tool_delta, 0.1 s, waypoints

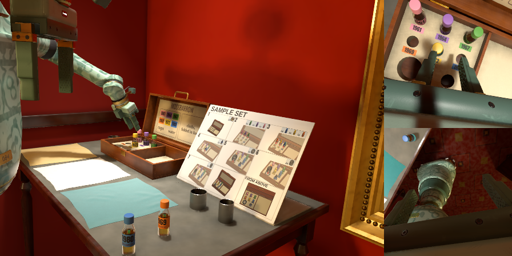R -210 41 466, 0 100 0, 1 0 -100, 110. L -240 267 1326, 34 86 38, 75 0 -66, 38. Base. Camera 1200, 1 19 98, 100 -5 0

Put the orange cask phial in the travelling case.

R501500500 L480585470483500529503 B500500499
